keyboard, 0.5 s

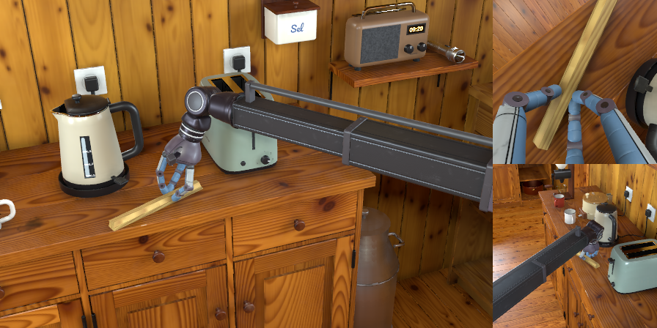R -210 830 1377, -40 91 -9, -63 -21 75, 12, tips 0 -31 146, 6 1 147, -6 3 148. Camera 857, -1 48 87, 100 2 0

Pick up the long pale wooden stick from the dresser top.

> d54 w3 e7 x3
